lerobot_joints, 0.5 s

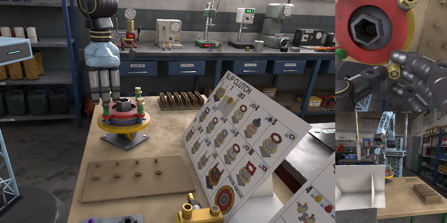R joints -19 30 -15 120 15 32 49, 608 58 1029, 0 0 -100, 55 -84 0, 18, tips 0 -17 175, 30 7 175, 0 24 180, -30 9 176. Torso joints 624. Base. Camera 990 -570 1308, -24 88 -41, 96 28 4
{"j1.pos": -18.8, "j2.pos": 29.7, "j3.pos": -15.3, "j4.pos": 120.4, "j5.pos": 14.9, "j6.pos": 31.5, "j7.pos": 49.4, "grip.pos": 12, "thumb_x.pos": 0.0, "thumb_y.pos": -16.6, "thumb_z.pos": 175.2, "index_x.pos": 30.3, "index_y.pos": 6.8, "index_z.pos": 175.2, "middle_x.pos": 0.0, "middle_y.pos": 24.5, "middle_z.pos": 180.1, "ring_x.pos": -30.3, "ring_y.pos": 8.5, "ring_z.pos": 175.9, "t1.pos": 623.7, "forward.pos": 0.0, "left.pos": 0.0, "turn_left.pos": 0.0}

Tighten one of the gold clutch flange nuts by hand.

{"j1.pos": -19.4, "j2.pos": 27.8, "j3.pos": -16.1, "j4.pos": 120.3, "j5.pos": 13.8, "j6.pos": 33.6, "j7.pos": 49.7, "grip.pos": 26, "thumb_x.pos": 0.0, "thumb_y.pos": -32.2, "thumb_z.pos": 176.2, "index_x.pos": 30.3, "index_y.pos": 28.8, "index_z.pos": 178.0, "middle_x.pos": 0.0, "middle_y.pos": 33.9, "middle_z.pos": 178.9, "ring_x.pos": -30.3, "ring_y.pos": 28.4, "ring_z.pos": 178.0, "t1.pos": 623.8, "forward.pos": 0.0, "left.pos": 0.1, "turn_left.pos": 0.0}
